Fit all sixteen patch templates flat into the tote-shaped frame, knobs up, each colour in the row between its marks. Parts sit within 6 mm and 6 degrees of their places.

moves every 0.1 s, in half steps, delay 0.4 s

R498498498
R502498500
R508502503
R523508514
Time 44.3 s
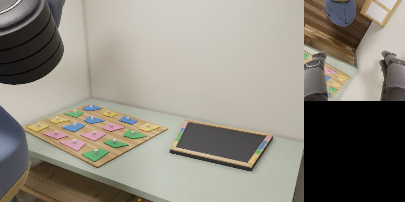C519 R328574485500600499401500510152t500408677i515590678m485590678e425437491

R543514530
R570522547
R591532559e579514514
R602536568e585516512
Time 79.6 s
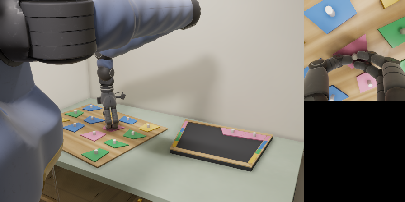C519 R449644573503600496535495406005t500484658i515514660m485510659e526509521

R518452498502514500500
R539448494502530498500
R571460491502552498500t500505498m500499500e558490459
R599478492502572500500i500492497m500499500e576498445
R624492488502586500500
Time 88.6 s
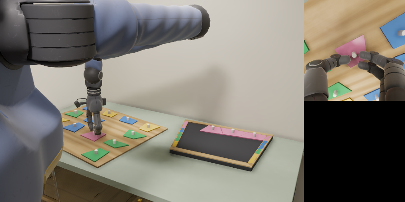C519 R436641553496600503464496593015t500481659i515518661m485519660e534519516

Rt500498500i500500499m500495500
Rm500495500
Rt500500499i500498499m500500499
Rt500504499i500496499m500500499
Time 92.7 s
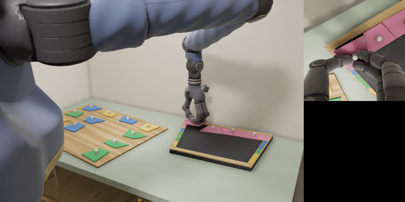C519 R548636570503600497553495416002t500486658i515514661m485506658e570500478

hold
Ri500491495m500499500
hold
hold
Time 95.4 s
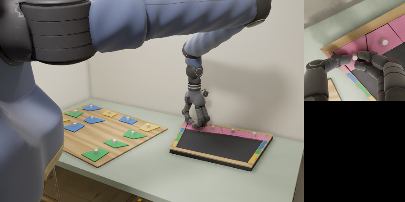C519 R548640571504600498556496417019t500477659i515521660m485516658e570502479

R399484502500504500500e472494537
R379492502500504500500m500501500
R369494503500506500500
R365496503500506500500
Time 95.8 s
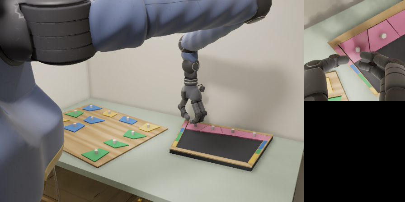C519 R540634571504600497554496416024t500476658i515523660m485522660e569500480

R365498501500506500500e450506559
R365498501500506502500e444508563
R363498503500506502500e440506562
R365498503500506502500
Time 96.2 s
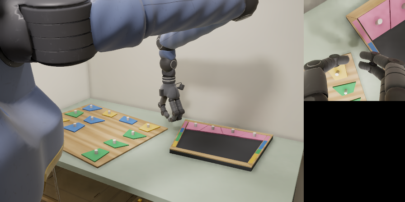C519 R513633572504600498551496414024t500476658i515522660m485522660e561499491

R365496501500506502500
R367494503500506500500
R367498501500506500500e420510563
R363498501500506502500
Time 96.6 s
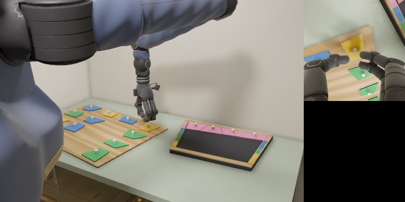C519 R484633572504600497547496412024t500476658i515522660m485522660e548500504

R363496503500506502500
R367496503500506500500
R371498502500506500500
R379498500e413512544
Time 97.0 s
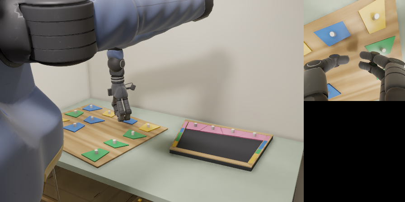C519 R455633573504600497543496410024t500476658i515522660m485522660e531502518

R389498501500504502500e408490539
R403496503500504502500e417474532
R420496500500504500500e433486524
R440498500
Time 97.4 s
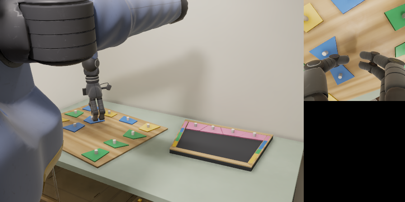C519 R427633574504600496539495408024t500476658i515522660m485522660e511505529

R456506498502502500500
R470508499
R482512498
R492514499
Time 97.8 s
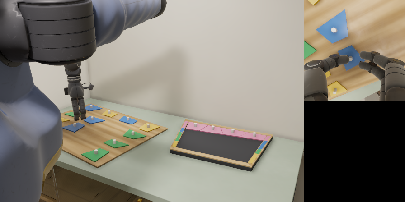C519 R410633575504600496536495407024t500476658i515522660m485522660e495501535

R496512498
R498508498
R498506498
hold
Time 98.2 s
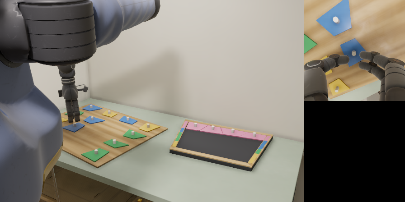C519 R406636575503600496536495407024t500476658i515522660m485522660e491504536

hold
hold
hold
hold
